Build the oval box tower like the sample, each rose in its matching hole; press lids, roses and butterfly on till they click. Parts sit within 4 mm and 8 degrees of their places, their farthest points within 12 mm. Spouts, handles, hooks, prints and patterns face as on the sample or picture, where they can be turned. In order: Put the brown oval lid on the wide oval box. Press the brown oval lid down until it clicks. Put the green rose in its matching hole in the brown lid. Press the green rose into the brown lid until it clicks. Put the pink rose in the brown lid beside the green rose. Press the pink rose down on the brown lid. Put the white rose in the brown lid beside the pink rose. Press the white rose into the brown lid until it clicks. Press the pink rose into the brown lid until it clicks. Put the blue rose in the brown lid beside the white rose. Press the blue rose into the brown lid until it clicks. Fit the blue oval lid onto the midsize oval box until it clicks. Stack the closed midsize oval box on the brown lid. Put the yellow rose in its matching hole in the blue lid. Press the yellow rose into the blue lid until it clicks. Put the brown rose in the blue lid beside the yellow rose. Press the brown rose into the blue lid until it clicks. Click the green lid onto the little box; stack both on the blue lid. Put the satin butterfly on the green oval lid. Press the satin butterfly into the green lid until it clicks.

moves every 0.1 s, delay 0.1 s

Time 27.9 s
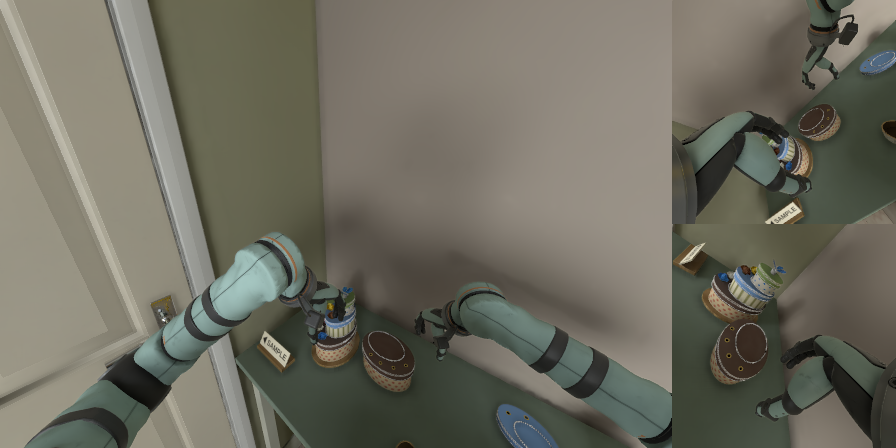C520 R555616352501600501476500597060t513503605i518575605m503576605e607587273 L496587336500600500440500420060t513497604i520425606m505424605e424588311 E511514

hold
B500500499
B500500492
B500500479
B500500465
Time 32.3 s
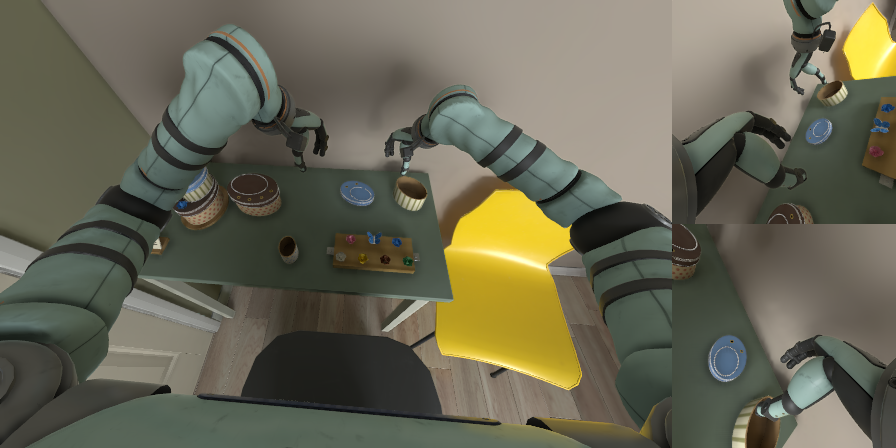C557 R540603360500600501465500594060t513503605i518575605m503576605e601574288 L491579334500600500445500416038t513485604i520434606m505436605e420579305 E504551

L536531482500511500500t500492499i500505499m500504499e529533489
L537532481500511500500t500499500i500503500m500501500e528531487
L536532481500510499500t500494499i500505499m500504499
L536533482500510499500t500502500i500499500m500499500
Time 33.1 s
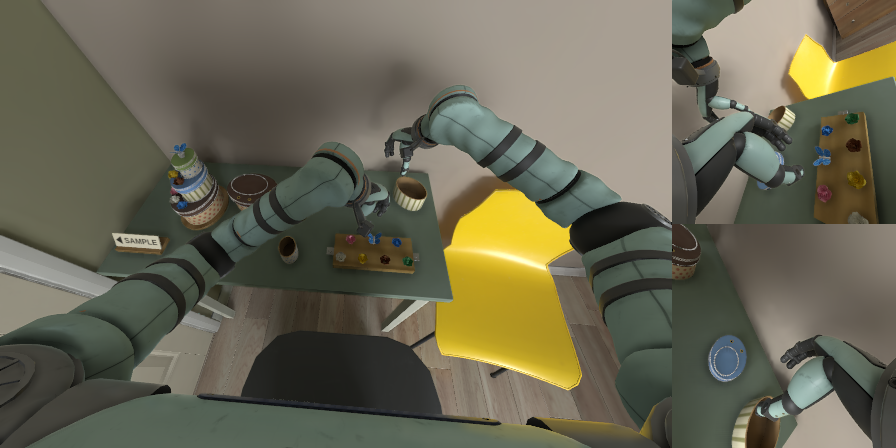C557 R540603360500600501465500594060t513503605i518575605m503576605e601574288 L522608319499600499422499438031t513482604i520438605m505438605e442602294 E504551

L535531482500511499500e509493506
L533530483500511499500e508487510
L527526486500510499500e511492505
L521521489500508499500
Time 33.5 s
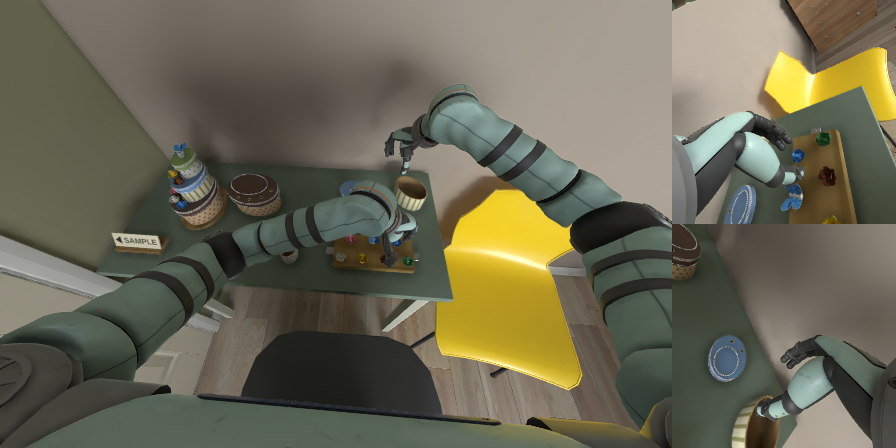C557 R540603360500600501465500594060t513503605i518575605m503576605e601574288 L538623311499600500412499452032t513483604i520438605m505438605e448600295 E504551

L516517492
L511513494
L505507496
L501501498
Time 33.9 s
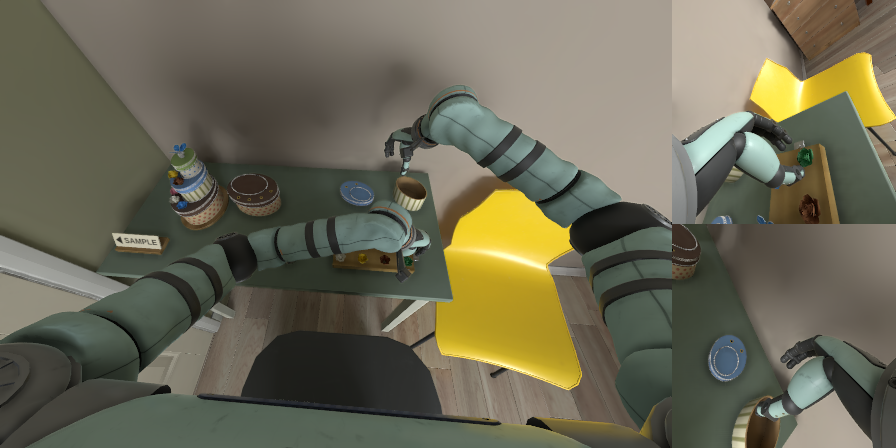C557 R540603360500600501465500594060t513503605i518575605m503576605e601574288 L546632308500600500409500459032t513483604i520438605m505438605e453602293 E504551

hold
hold
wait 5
L498498498
hold
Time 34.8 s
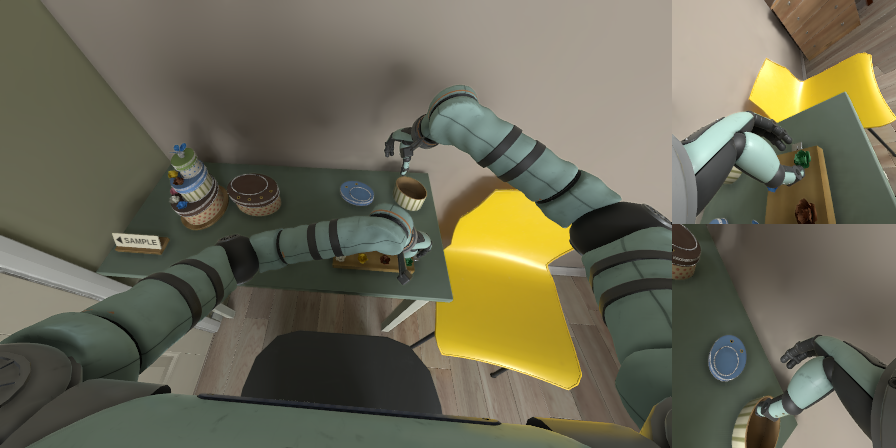C557 R540603360500600501465500594060t513503605i518575605m503576605e601574288 L547632307500600500409500458032t513483604i520438605m505438605e453602293 E504551

hold
hold
L499505499500501500500
L500510498
L500511498
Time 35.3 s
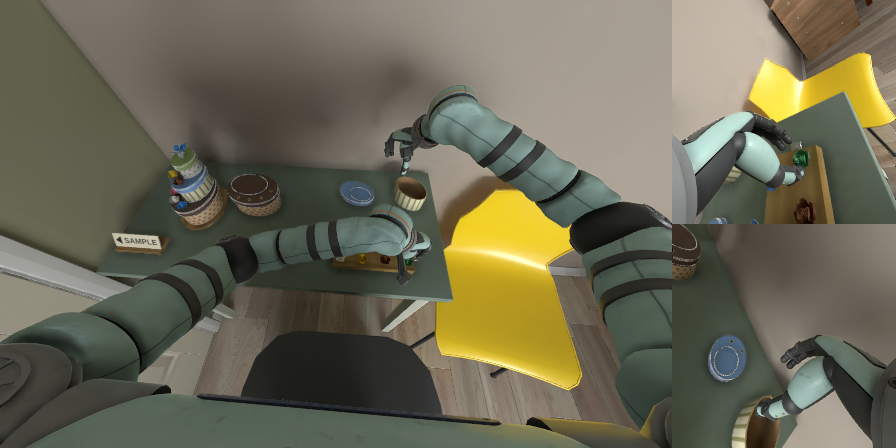C557 R540603360500600501465500594060t513503605i518575605m503576605e601574288 L546633307500600500409500459032t513483604i520438605m505438605e453602293 E504551

L500510499
L499505499
hold
L499499499
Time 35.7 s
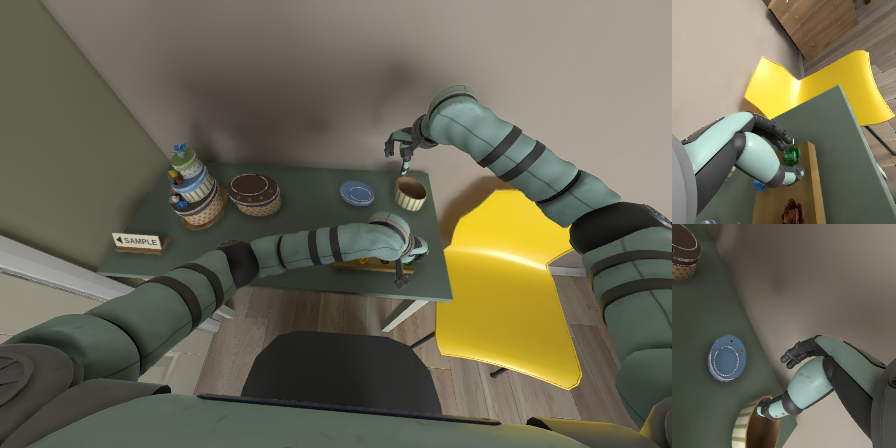C557 R540603360500600501465500594060t513503605i518575605m503576605e601574288 L547638307500600500409500459032t513483604i520438605m505438605e452604291 E504551

Lt500498501i500503500m500503500
Lt500496501i500505500m500506500
Lt500495500i500505500
Lt500494500i500505500m500505500
Lt500496499i500502500m500502499
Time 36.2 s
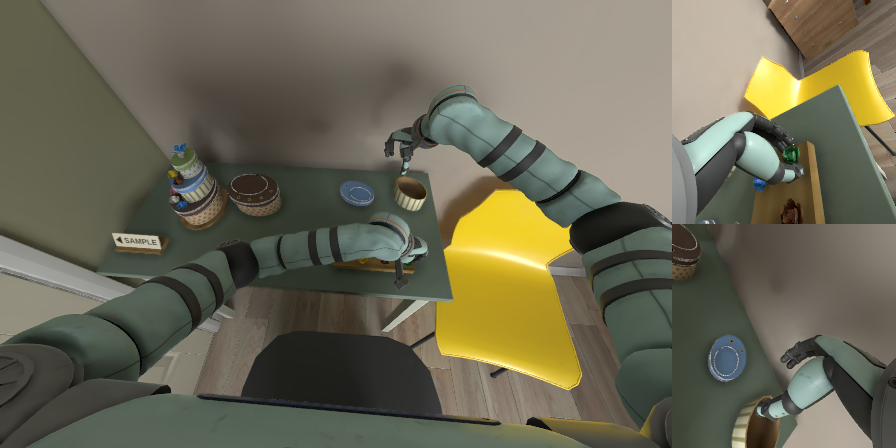C557 R540603360500600501465500594060t513503605i518575605m503576605e601574288 L547638307500600500409500459025t513480605i520442605m505443606e452604291 E504551

Lt500491498i499504499m500504498
Lt501485496i499506498m500507497
Lt501483495i499508498m500508497
Lt501487496i499506498
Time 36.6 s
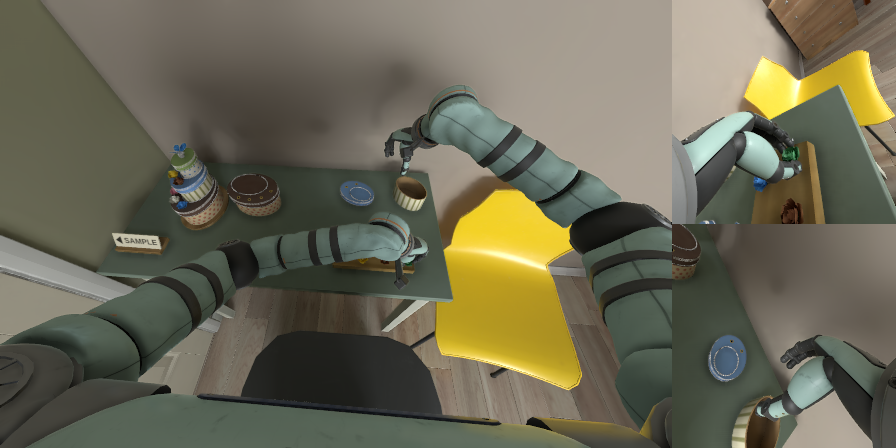C557 R540603360500600501465500594060t513503605i518575605m503576605e601574288 L547638307500600500409500459018t513476604i520445605m505445605e452604291 E504551

Lt500490497i499505499m499507498
hold
Lm500506498
Lt500490497
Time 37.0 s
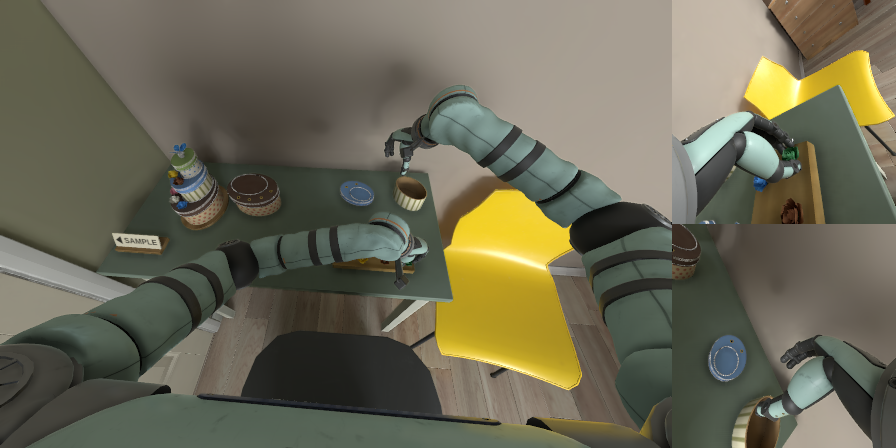C557 R540603360500600501465500594060t513503605i518575605m503576605e601574288 L547638307500600500409500459017t513475604i519446605m505445605e452604291 E504551

L499497499t500491498i500504499
L499489499
L498481500t500492498m500505499
L492474502i500503499
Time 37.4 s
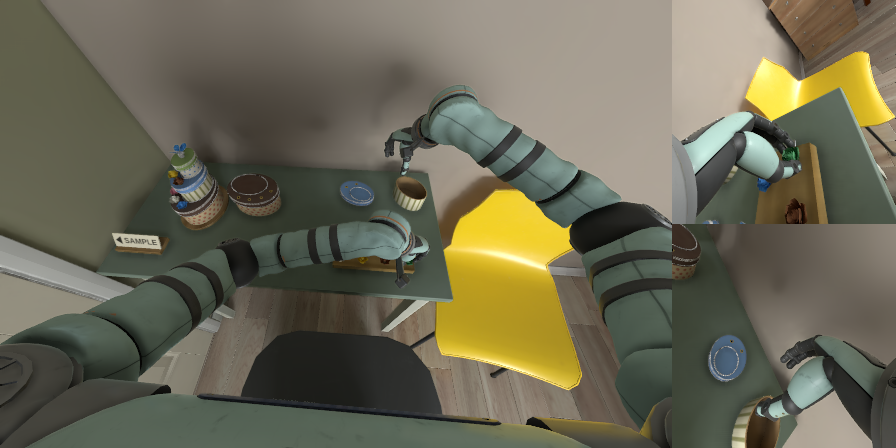C557 R540603360500600501465500594060t513503605i518575605m503576605e601574288 L547635307500600500409500459017t513476604i520446605m506445605e453604292 E504551

L485470505t500493498m499504499
L475474509i499502499
L468481511500499500500
L472488510500493500500
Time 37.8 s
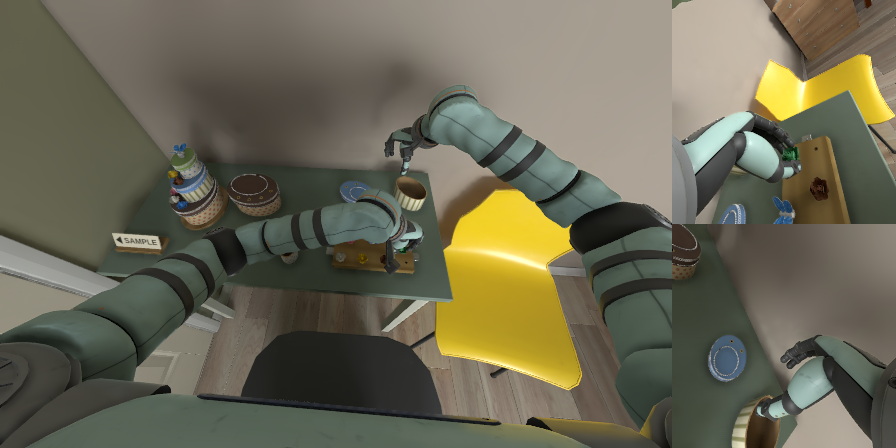C557 R540603360500600501465500594060t513503605i518575605m503576605e601574288 L539624310500600500409500459018t513476604i520446605m505445605e447600296 E504551

L478493508500486500500t501490497i500504499m500506498
L479495508500483500500
L476496508500483500500t500492498m500505498
L468496512500482501500
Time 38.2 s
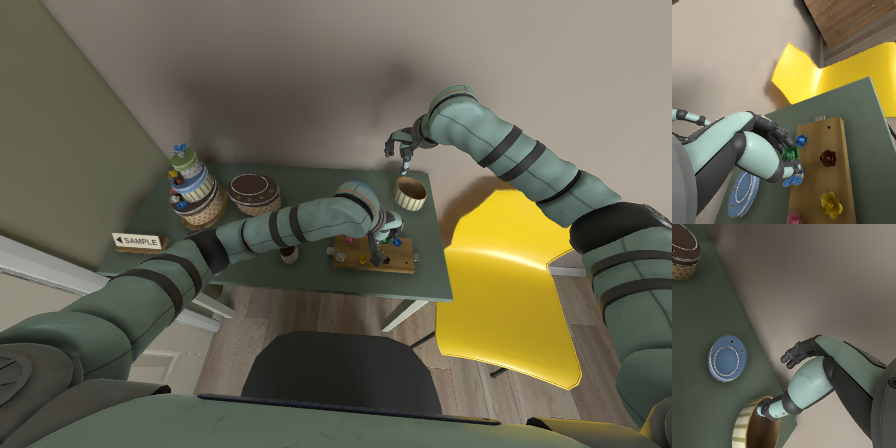C557 R540603360500600501465500594060t513503605i518575605m503576605e601574288 L528622315501600500419501441017t513475604i520446605m505445605e439600296 E504551

L461496514500482501500t500492498
L456496516500482500500t500490497i499504499m500506498
L453496518500482500500t500489497
L451496519500482501500t500488497i499505499
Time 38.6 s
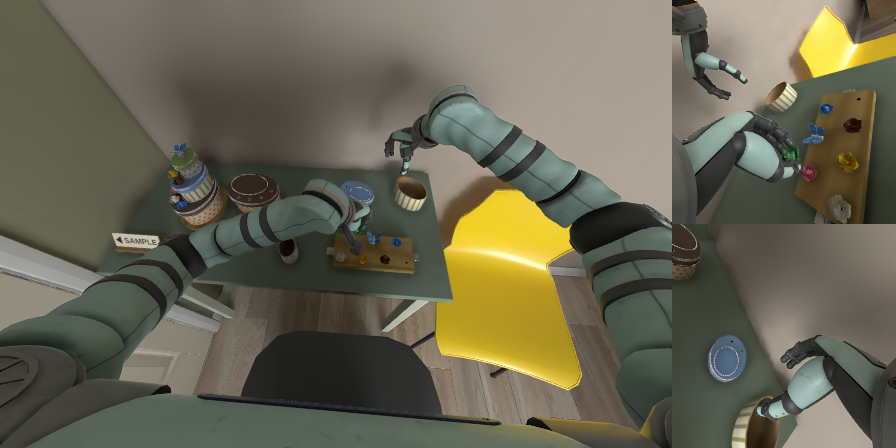C557 R540603360500600501465500594060t513503605i518575605m503576605e601574288 L511620322501600500438501421017t513475604i520446605m505445605e428601294 E504551

L452496518500481501500m500507498
L452496518500481501500m500507497
L452496518500481501500t500489497
L452496518500481500500t500491498i499504499m500505498
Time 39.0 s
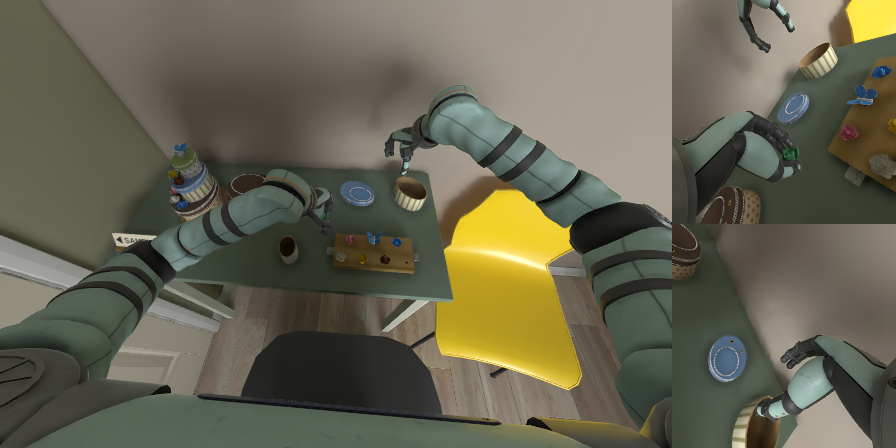C557 R540603360500600501465500594060t513503605i518575605m503576605e601574288 L490619331500600500463500407017t513475604i520446605m505445605e415600290 E504551

L452496519500482500500t500493498i499503499
L452496519500482501500i499502499
L452496518500481501500t500494499m500504499
L453496518501481501500i500502500
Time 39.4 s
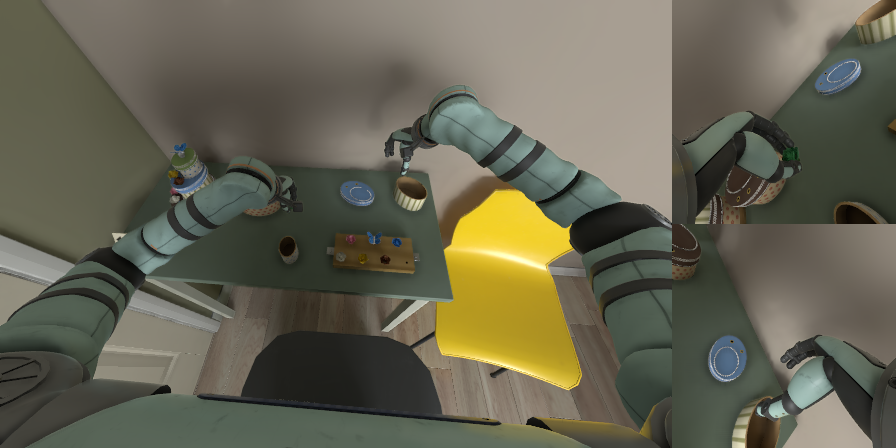C557 R540603360500600501465500594060t513503605i518575605m503576605e601574288 L469618339501600500490500400018t513476604i520446605m505445605e403597285 E504551

L453496518501482501500t500491497i500503499m500505498
L454495518500482501500
L456496517500482500500t500493498i500503499m500504498
L464497513500482500500t500492498m500505498
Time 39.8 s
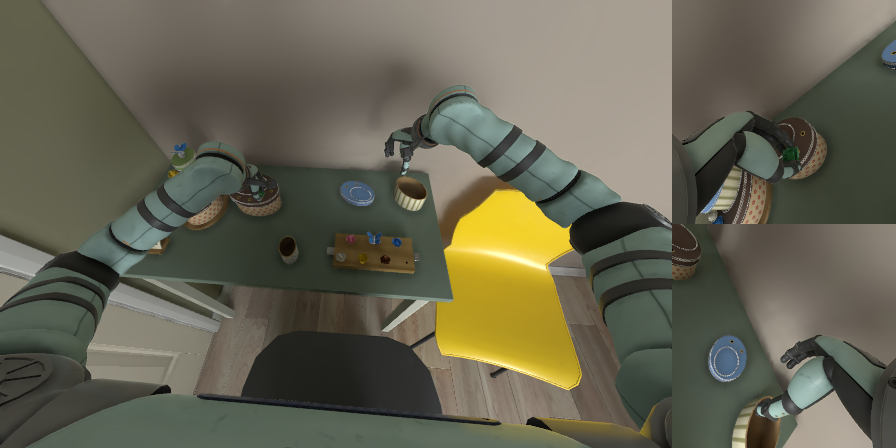C557 R540603360500600501465500594060t513503605i518575605m503576605e601574288 L448617348500600500519500402017t513476604i520446605m505445605e396593281 E504551

L473497510500483501500t501488497i499505499m500507498
L477499509501488501500t501484495i499507498m500509497
L478501508501493501500t501487497i499505499m500508498
L481505506500496501500t500491498i499503500m500506498
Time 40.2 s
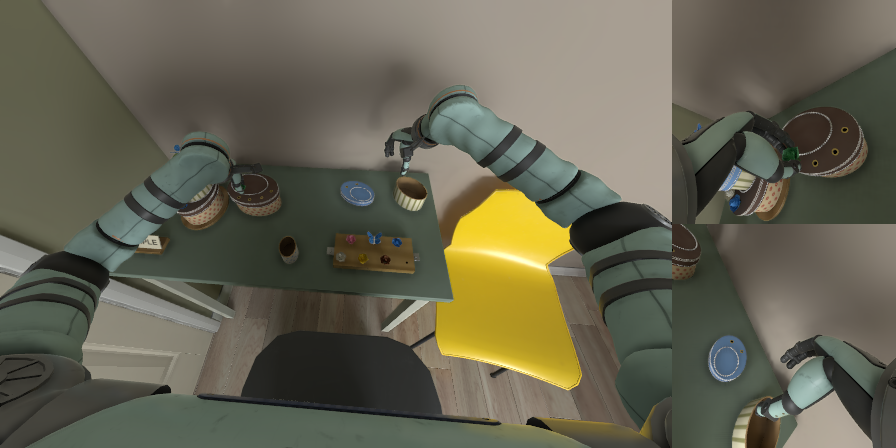C557 R540603360500600501465500594060t513503605i518575605m503576605e601574288 L436617353500600500539500408016t513475604i520447605m506445605e393591280 E504551

L486509504t500492498
L493506502t500494498i499502499m499504498
Lt500495499i500501499m499503499
Lt500496499
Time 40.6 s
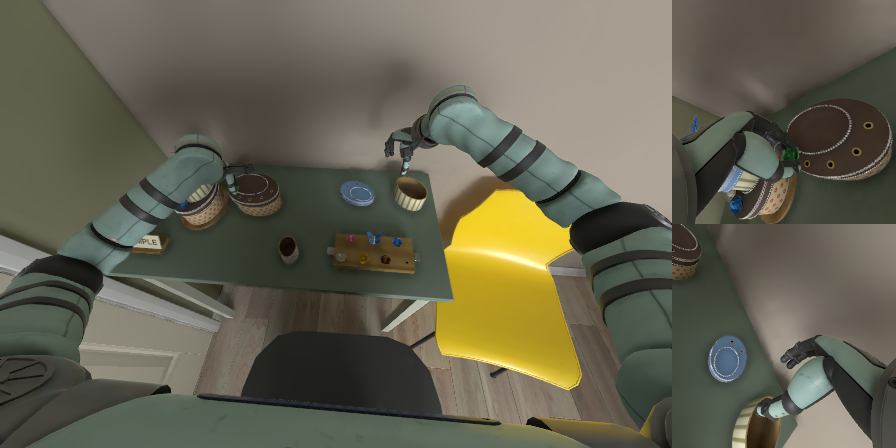C557 R540603360500600501465500594060t513503605i518575605m503576605e602574288 L431620355500600500541500409018t513476604i520446605m505445605e392591279 E504551

Li500501500m500503499
Lt500494499i500502500m500504499
Lt500493498
Lm500504498
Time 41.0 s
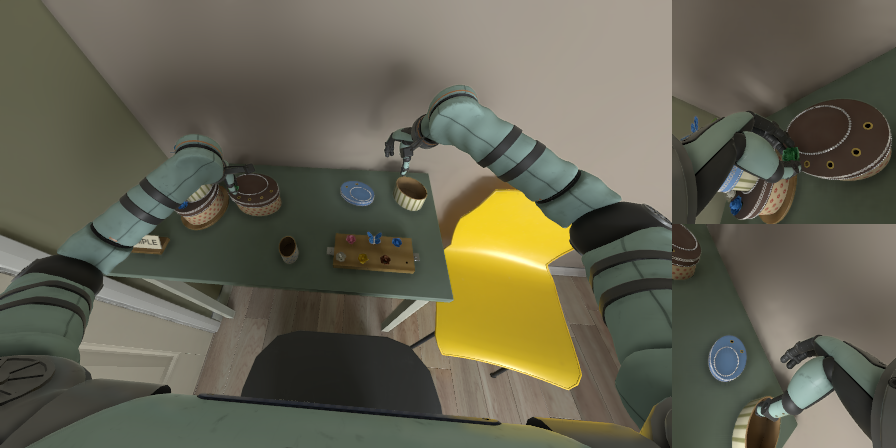C557 R540603360500600501465500594060t513503605i518575605m503576605e601574288 L431620355500600500541500409018t513476604i520446605m505445606e392591279 E504551

Lt500495498
Lt500496499
Lt500495499
Lt501491498i499503499m500505498
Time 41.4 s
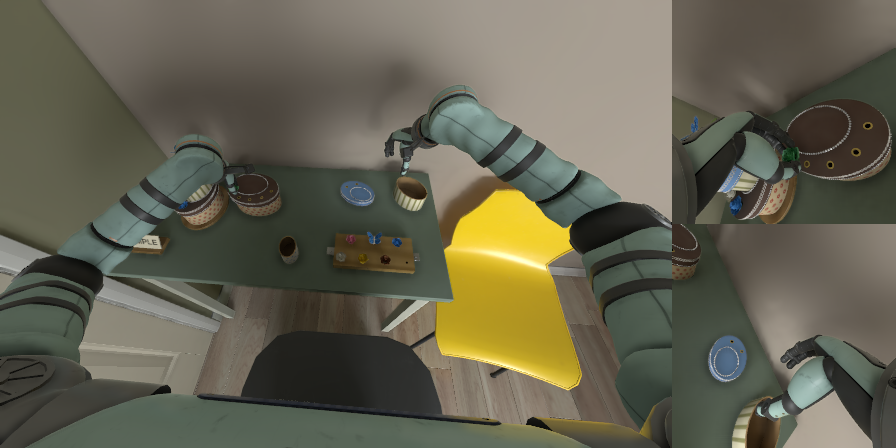C557 R540603360500600501465500594060t513503605i518575605m503576605e601574288 L431620355500600500541500409018t513476604i520446605m505445605e392591279 E504551

Lt501490498
hold
L502498498
hold
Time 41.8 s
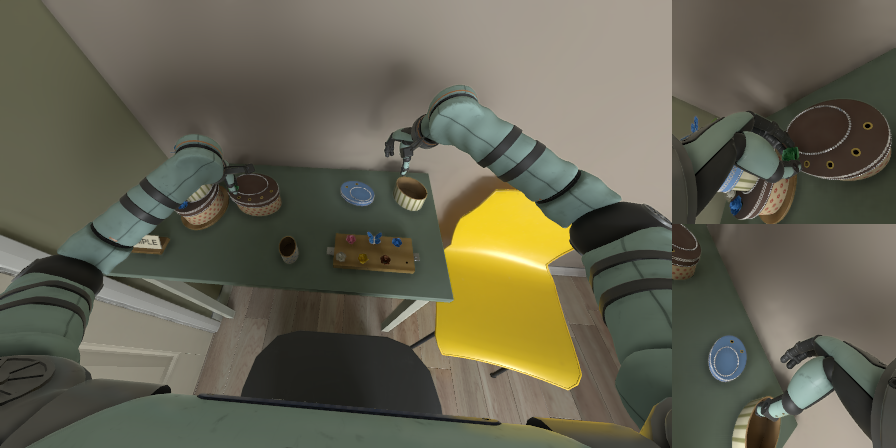C557 R540603360500600501465500594060t513503605i518575605m503576605e601574288 L431620355500600500541500409017t513475604i520446605m505445605e392591279 E504551

Lt500492498
Lt500493498m500505499
hold
L501501499t500494499i500502500
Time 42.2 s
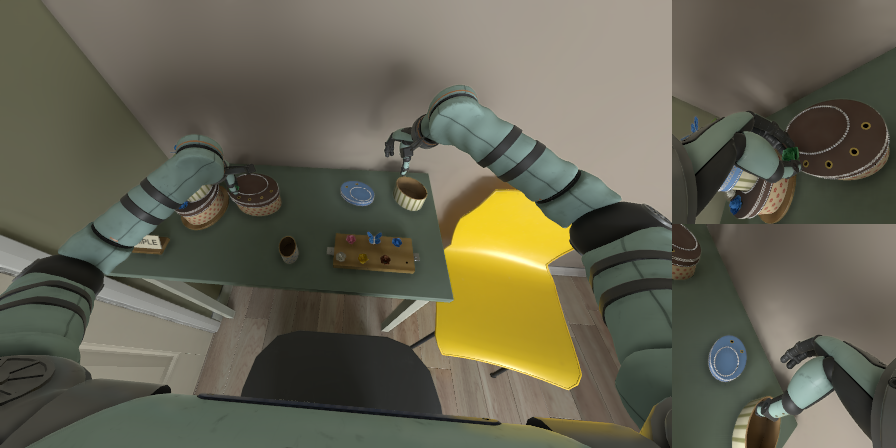C557 R540603360500600501465500594060t513503605i518575605m503576605e601574288 L431620355500600500541500409017t513476604i520446605m505445605e392591279 E504551

L502504497
L502506496t500494499m500504499
L501507497t500495499m500503499
L500505499t499496499i499501499m500502499
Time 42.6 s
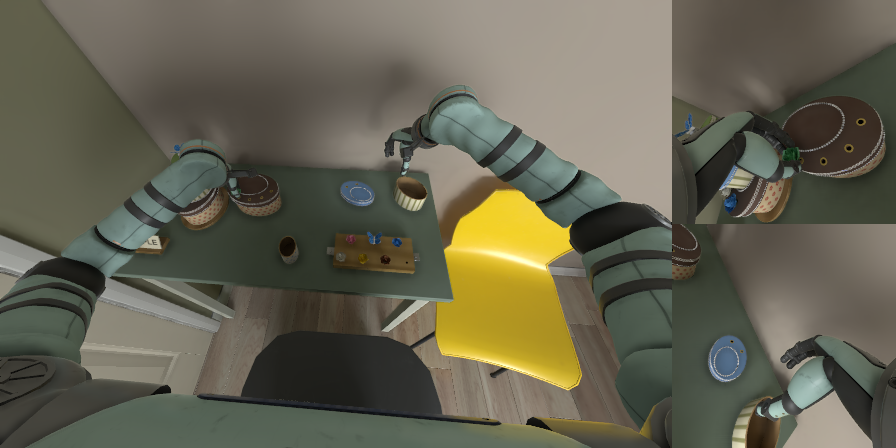C557 R540603360500600501465500594060t513503605i518575605m503576605e601574288 L432622354500600500541500409018t513476605i520446605m505445606e392592278 E504551

hold
Lt500497499
Lm500503499
Lt500496499i500501500
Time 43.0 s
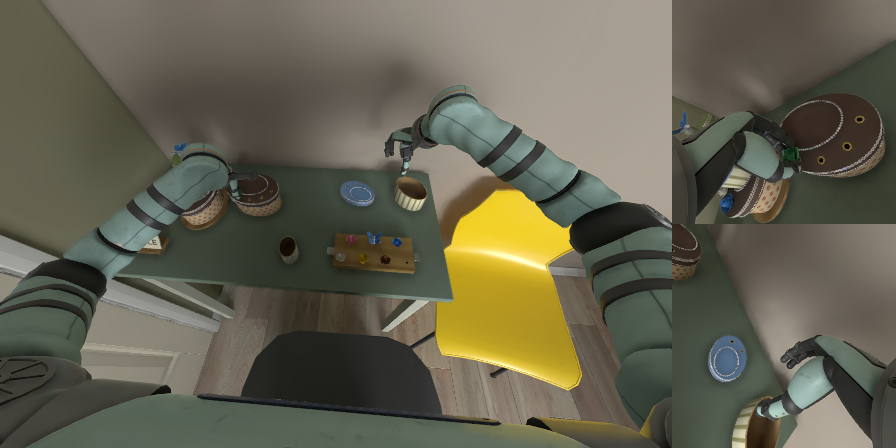C557 R540603360500600501465500594060t513503605i518575605m503576605e601574288 L432624355500600500541500409019t512476605i520446605m505444605e392592278 E504551

L500500498t500493498i500502499m500505498
L500504499t500491497i500503499
L500505499t500496499i500501500m500503499
Lt500501500i500499500m500500501
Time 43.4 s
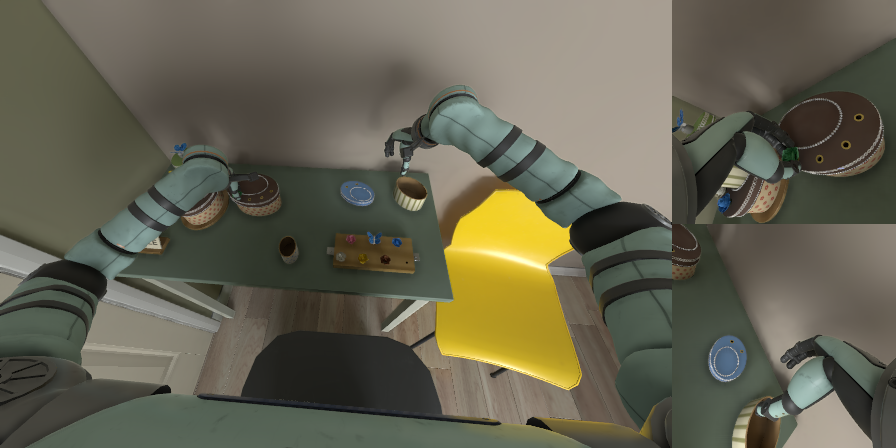C557 R540603360500600501465500594060t513503605i518575605m503576605e601574288 L432625355500600500541500409018t513476604i520446605m505445605e392593277 E504551

Lt500502500m500499500
Lt500502500i500498500m500498500
Lt500503500i500497500m500497499
Lt500503500i500496500m500497500
Lt500505500i500495500m500495500
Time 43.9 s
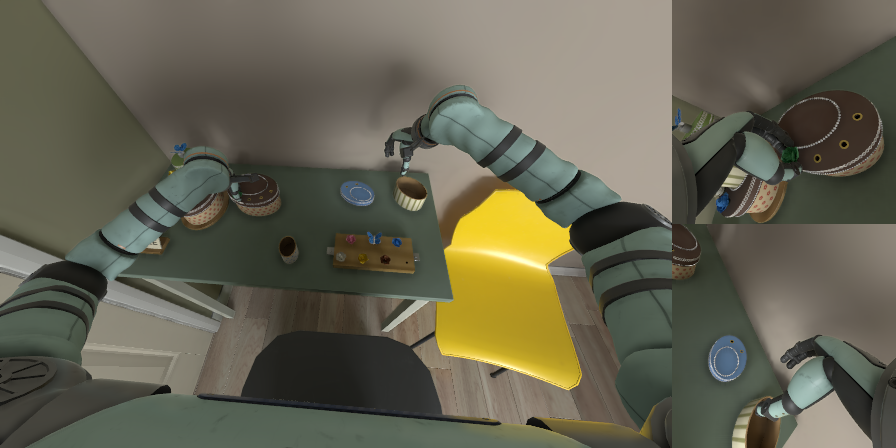C557 R540603360500600501465500594060t513503605i518575605m503576605e601574288 L431626354500600500541500409022t513478604i520444605m505443605e392593277 E504551

hold
Lm500498500
hold
L501495499
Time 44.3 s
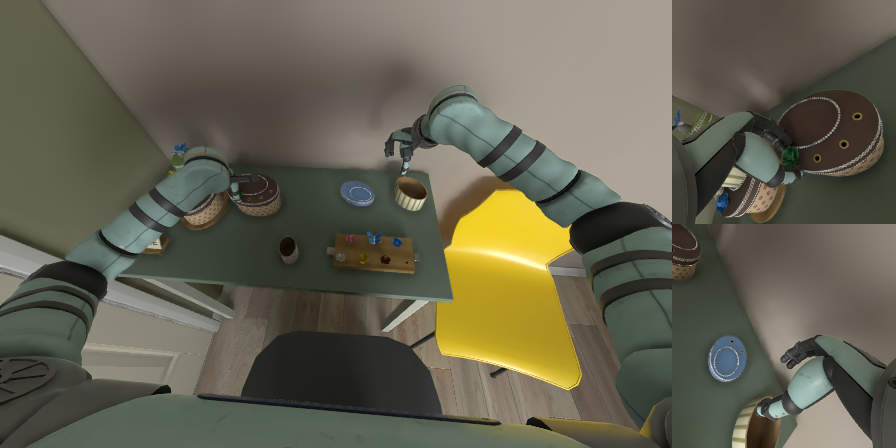C557 R540603360500600501465500594060t513503605i518575605m503576605e601574288 L432626354500600500541500409031t512483604i520439605m505438605e392593277 E504551

L501489499
L500484499
L500482499
L499484502
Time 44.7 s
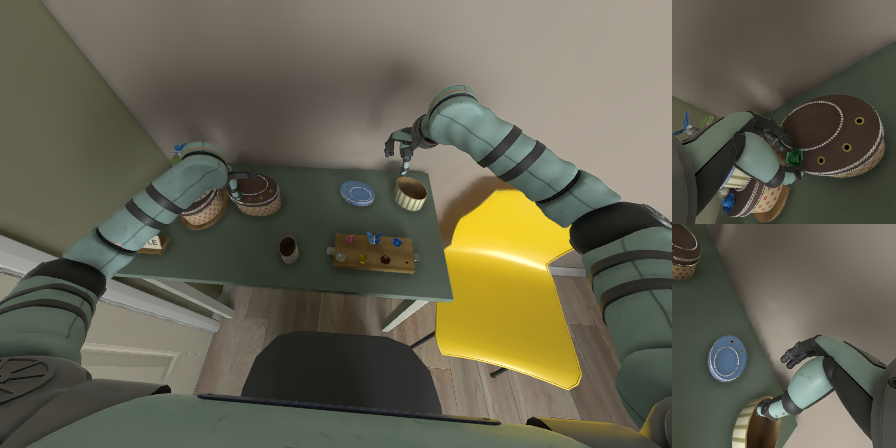C557 R540603360500600501465500594060t513503605i518575605m503576605e601574288 L432622354500600500541500409032t512483604i520439605m505438605e392592278 E504551

L497490507
L495496510
L495501510
L496504507
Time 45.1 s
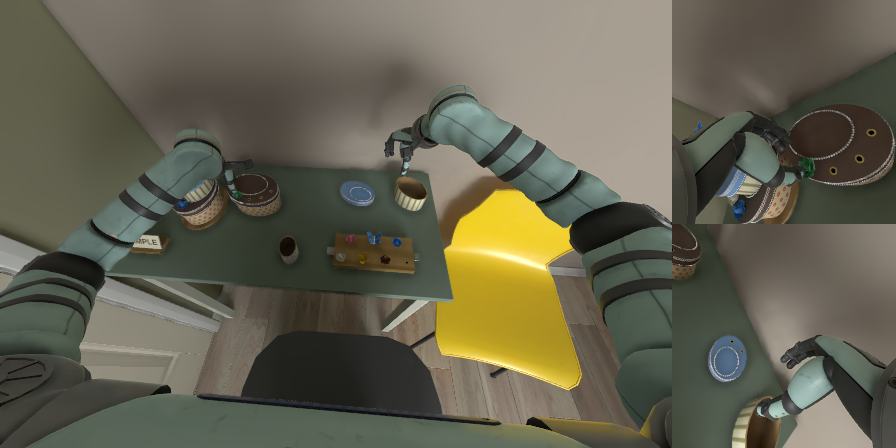C557 R540603360500600501465500594060t513503605i518575605m503576605e601574288 L430618357500600500541500409032t512483604i520439605m505438605e392590280 E504551

L498505502
L500505499
L501504499
L501504499
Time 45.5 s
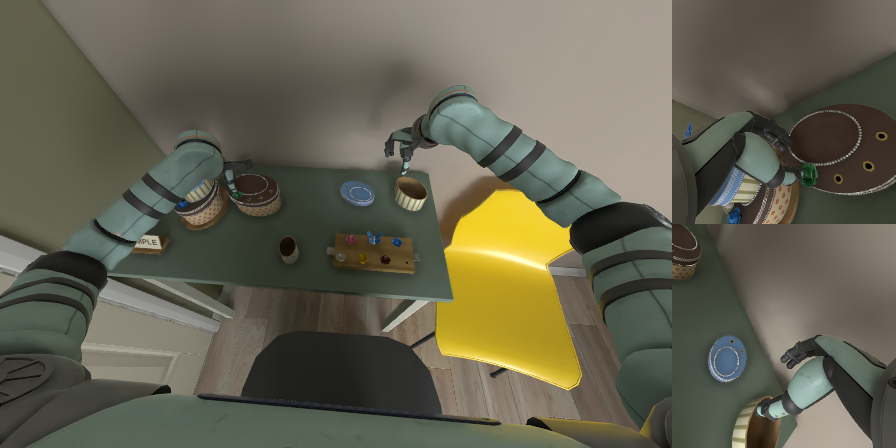C557 R540603360500600501465500594060t513503605i518575605m503576605e601574288 L429621359500600500541500409032t512483604i520439605m505438605e393591280 E504551

L500505499
L500507498
L500509499
L499510499
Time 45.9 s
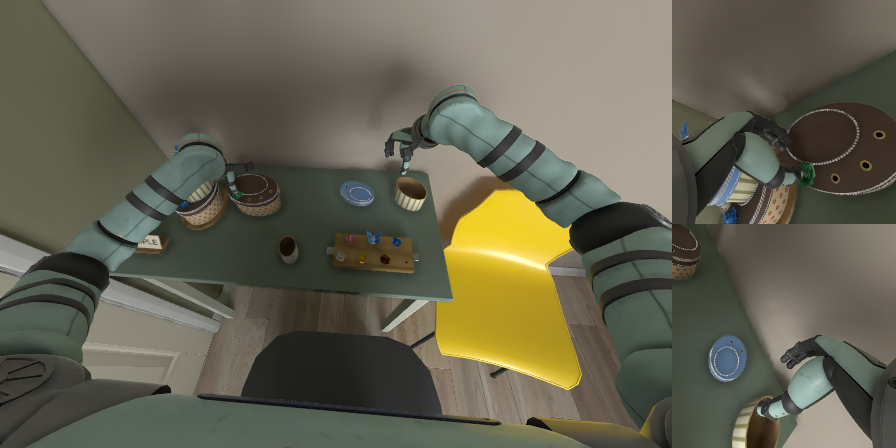C557 R540603361500600501465499594060t513503605i518575605m503576605e601574289 L429622360500600500541500409031t512483604i520439605m505438605e393591281 E504551

Lt501501501
hold
Lt501502502
hold
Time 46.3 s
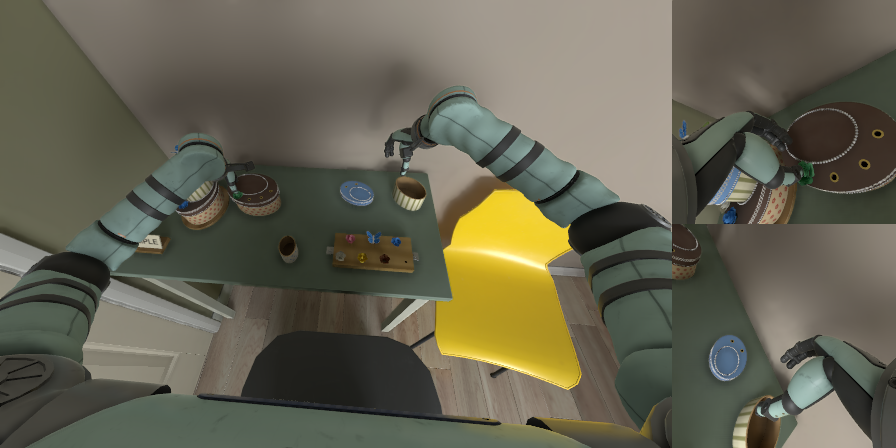C557 R540603361500600501465499594060t513503605i518575605m503576605e601574289 L429622361500600499541499409031t512482603i520439605m505438605e393591281 E504551

hold
L498510499t500503502
L498509499
L498503499t500504501
L499498499
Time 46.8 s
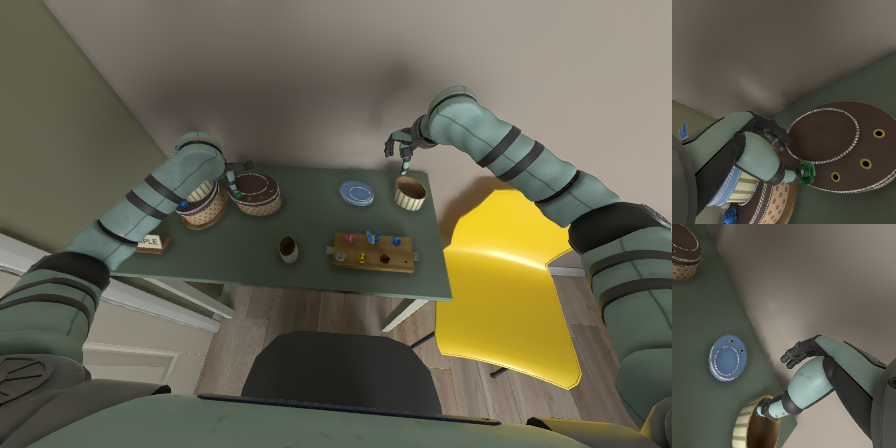C557 R540603361500600501465499594060t513503605i518575605m503576605e601574289 L429622361500600499541499409030t513481605i520439605m505438605e393591281 E504551

Lt499504500
L500500498
L500502497t499502500
L500505497
